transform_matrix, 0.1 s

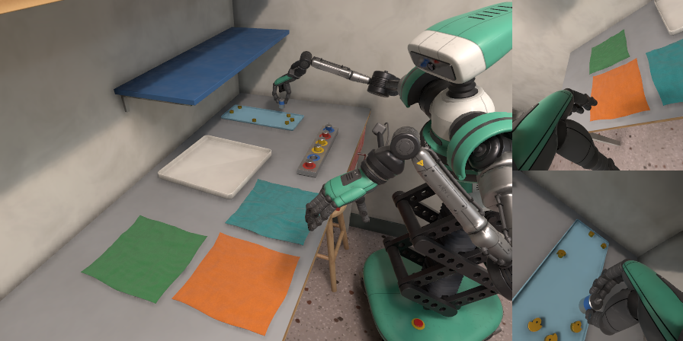R 573 -596 88, 1 -1 -100, 88 -47 1, 20, tips 14 27 124, 23 62 125, 6 62 125, -10 43 56, -22 42 51. L 473 365 223, 0 0 -100, -100 0 0, 96, tips 15 12 123, 21 -106 124, 4 -106 125, -12 -107 122, -28 -104 102. Base. Camera 606 964 760, 5 -83 -56, -100 -3 -5
right matrix: 0.472 0.881 0.007 0.573 0.882 -0.472 -0.009 -0.596 -0.005 0.011 -1.000 0.088; gripper: 0.020; thumb: 0.014 0.027 0.124; index: 0.023 0.062 0.125; middle: 0.006 0.062 0.125; ring: -0.010 0.043 0.056; little: -0.022 0.042 0.051
left matrix: 0.000 -1.000 -0.002 0.473 -1.000 0.000 -0.001 0.365 0.001 0.002 -1.000 0.223; gripper: 0.096; thumb: 0.015 0.012 0.123; index: 0.021 -0.106 0.124; middle: 0.004 -0.106 0.125; ring: -0.012 -0.107 0.122; little: -0.028 -0.104 0.102
base: 0.000 0.000 0.000

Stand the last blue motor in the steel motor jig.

right matrix: 0.377 0.926 0.007 0.562 0.926 -0.377 0.000 -0.550 0.002 0.007 -1.000 0.094; gripper: 0.005; thumb: 0.015 0.047 0.118; index: 0.022 0.054 0.123; middle: 0.005 0.051 0.121
left matrix: 0.000 -1.000 -0.001 0.473 -1.000 0.000 -0.001 0.365 0.001 0.001 -1.000 0.223
